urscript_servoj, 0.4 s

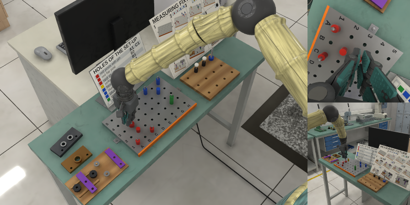R joints 110 15 40 85 -61 -50 -58, 825 -51 90, 1 0 -100, 94 33 1, 6. Torso joints 767. Camera 136 357 1212, 48 -38 -79, -64 -77 -3
servoj([1.9167, 0.2536, 0.7019, 1.4881, -1.0575, -0.8780, -1.0119])
rq_move(240)
set_torso([0.767])

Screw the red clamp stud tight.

servoj([1.9424, 0.2078, 0.6375, 1.4670, -0.9692, -0.8417, -0.5680])
rq_move(254)
